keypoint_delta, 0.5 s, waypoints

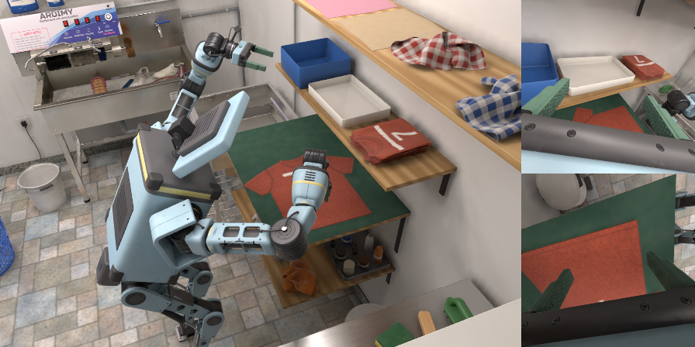R 124 1075 1132, -4 99 10, -97 -1 -26, 110. L -14 695 1505, 94 24 -24, -25 1 -97, 110. Base. Camera 2092, -3 64 77, 100 5 0

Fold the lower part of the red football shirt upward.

R501502507506499485512502468 L500502500 B500500500
